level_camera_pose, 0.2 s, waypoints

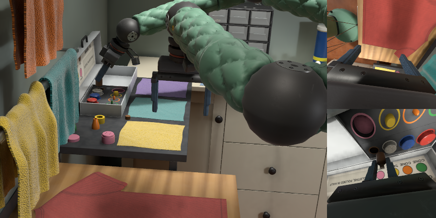R -210 616 1869, -50 87 6, -12 0 -99, 25. L 59 456 1171, 0 100 0, -99 0 10, 110. Base. Camera 708, 2 37 93, 100 -4 0
R447654717450587506488500401025 L515614543500600500401500510110 B500500500

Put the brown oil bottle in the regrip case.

R448656722450587505490500401022
